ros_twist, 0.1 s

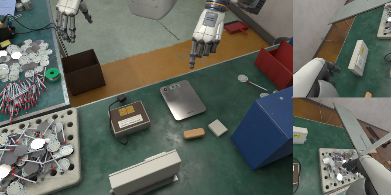R 467 -76 446, 0 0 -100, 100 0 0, 96, tips 15 -12 123, 21 106 124, 4 106 125, -13 107 122, -28 104 102. L 419 333 430, 1 -1 -100, -100 -1 -1, 68, tips 15 10 124, 15 -102 125, 6 -44 75, -10 -40 66, -22 -39 60. Camera 953 409 903, -53 -26 -80, -41 91 -3

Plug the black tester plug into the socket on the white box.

right_twist: {linear: {x: 0.000, y: 0.000, z: 0.000}, angular: {x: 0.00, y: 0.00, z: 0.00}}
right_gripper: {position: 0.096}
right_thumb: {thumb_x: 0.000, thumb_y: 0.000, thumb_z: 0.000}
right_index: {index_x: 0.000, index_y: 0.000, index_z: 0.000}
right_middle: {middle_x: 0.000, middle_y: 0.000, middle_z: 0.000}
right_ring: {ring_x: 0.000, ring_y: 0.000, ring_z: 0.000}
right_little: {little_x: 0.000, little_y: 0.000, little_z: 0.000}
left_twist: {linear: {x: 0.059, y: -0.103, z: -0.157}, angular: {x: -0.24, y: -0.23, z: 0.29}}
left_gripper: {position: 0.051}
left_thumb: {thumb_x: 0.000, thumb_y: -0.033, thumb_z: 0.006}
left_index: {index_x: 0.008, index_y: 0.057, index_z: 0.011}
left_middle: {middle_x: 0.000, middle_y: 0.000, middle_z: 0.000}
left_ring: {ring_x: 0.000, ring_y: 0.000, ring_z: 0.000}
left_little: {little_x: 0.000, little_y: 0.000, little_z: 0.000}
